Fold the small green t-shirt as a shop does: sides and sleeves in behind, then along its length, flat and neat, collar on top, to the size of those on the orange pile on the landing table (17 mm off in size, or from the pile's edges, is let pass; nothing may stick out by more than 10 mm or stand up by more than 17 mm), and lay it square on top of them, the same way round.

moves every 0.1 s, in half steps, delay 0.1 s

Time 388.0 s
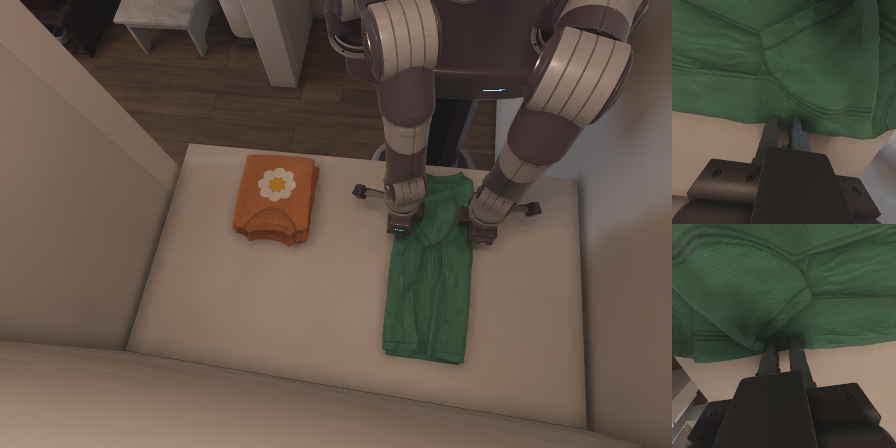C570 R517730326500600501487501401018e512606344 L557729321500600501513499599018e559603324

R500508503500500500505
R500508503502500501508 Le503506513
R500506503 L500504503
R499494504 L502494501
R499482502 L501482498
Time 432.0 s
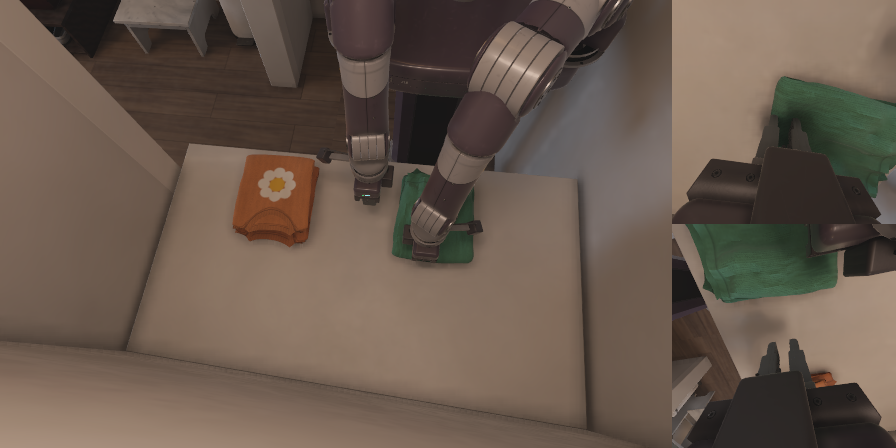C570 R501709336500600500488500401017e500585357 L529728312500600500513500599018e546608332

hold
R500502500
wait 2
L502494501
R500502500500502500500 L502482501
L502474501
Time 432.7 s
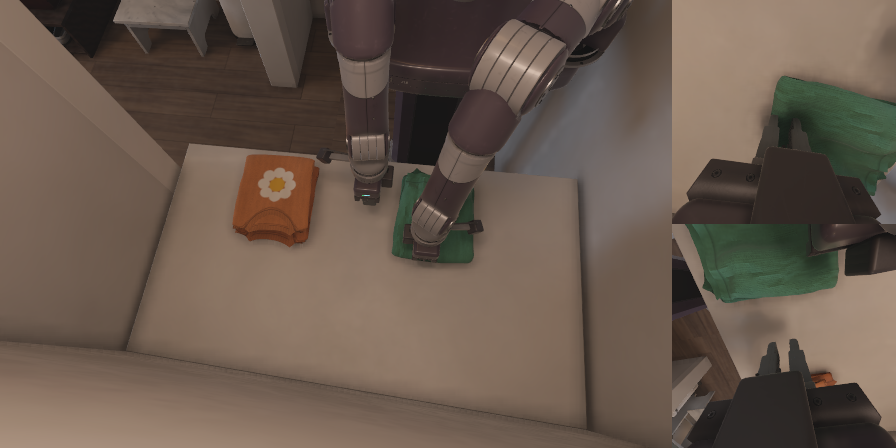C570 R501709336500600500488500401017e500585356 L529727312500600500513500599018e546607332

L504470501
L507470501
L510472503
L521470506
L531470510
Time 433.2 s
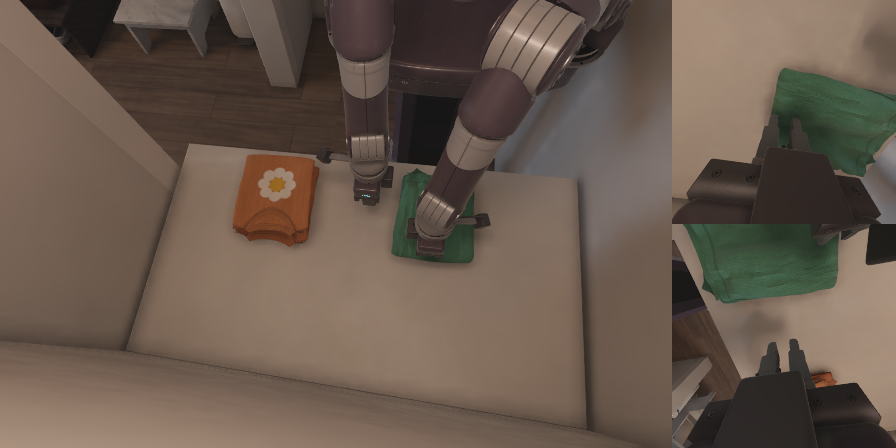C570 R501709336500600500487500401017e500585356 L531719312500600500513500599018e548600334

L538472513
R502500501 L543476514
R510500500 L543480517
R520502501 L540486520
R527502502 L535488524
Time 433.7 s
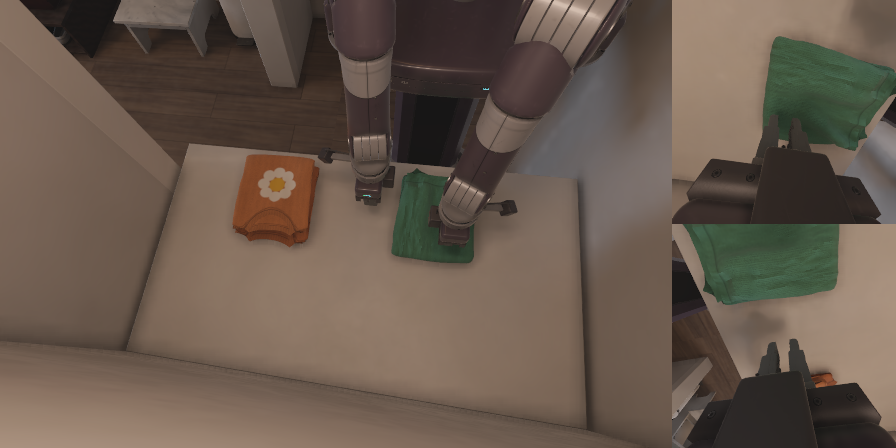C570 R502709336500600500487500401017e501585356 L541712316500600500513500599018e555591336

R533502501 L532490527
R536500501 L531492528
R538500500 L530494530
R540502502 L527496533
R540502502 L526498534
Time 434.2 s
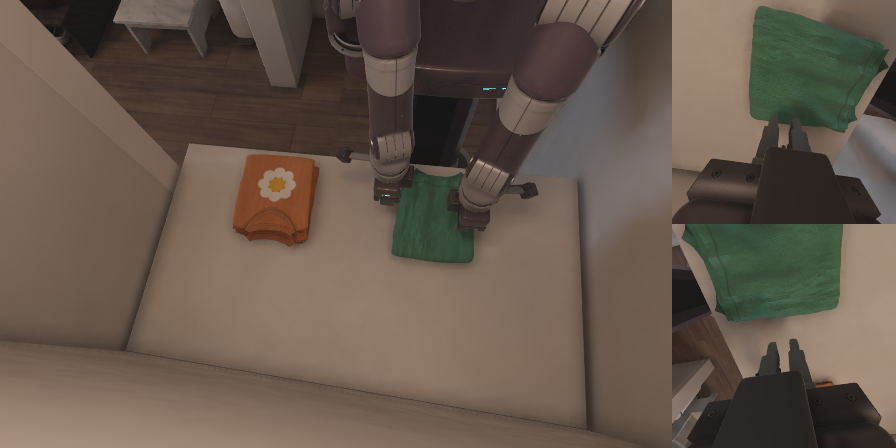C570 R512709336500600500487500401017e508586357 L550709324500600500513500599018e560585338

R538500500 L523498532
R534500499 L520498532
R528502500 L517500527
R523502501 L514502521
R514502501 L509502515
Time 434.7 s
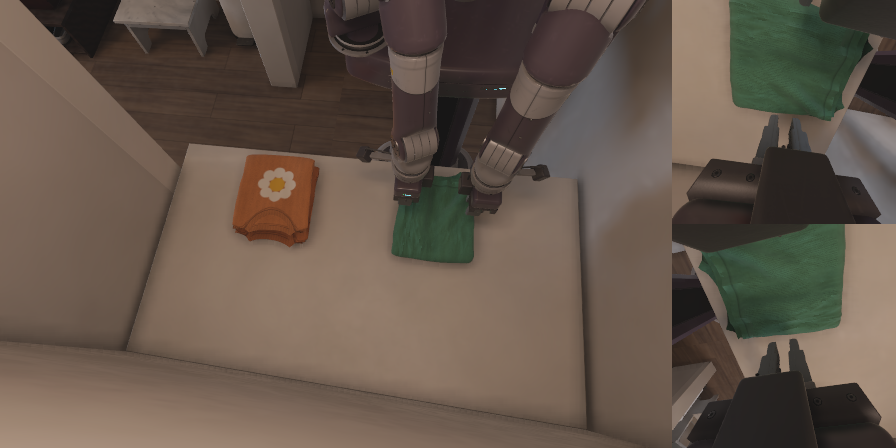C570 R520709336500600500487500401017e513586357 L555709331500600500513500599018e562583340

hold
hold
hold
R500500500
R498500499 L500502497 B499500500
R500502497 B498500500
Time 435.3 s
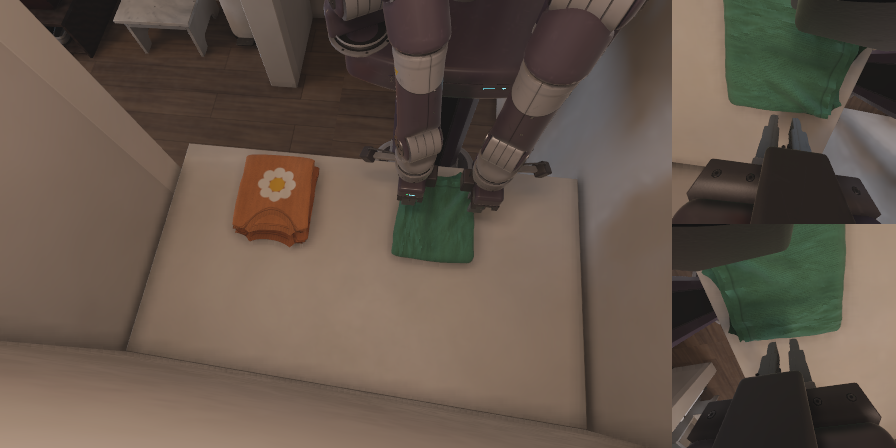C570 R521709336500600500487500401017e514586357 L556709332500600500513500599018e562583340

R499502494 L501500496 B497500500
R499500494 L499500494 B496500500
R499500492 L499502492 B495500500
R498502490 L499502489 B495500500
R499502489 L499502489 B494499500
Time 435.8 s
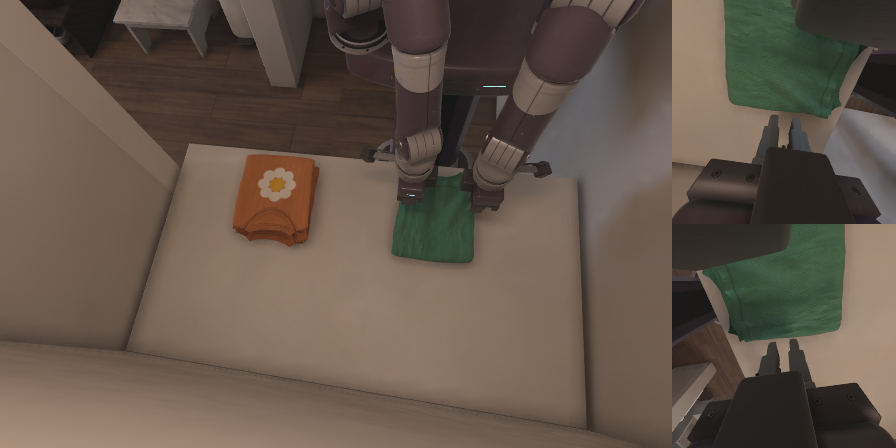C570 R522709336500600500487500401017e514586358 L556709332500600500513500599018e562583342

R499502486 L499502486 B493499500
R499502486 L497500485 B491500500
R498502483 L498500483 B491500500
R500500482 L500502482 B490500500
R499500479 L499502479 B489499500
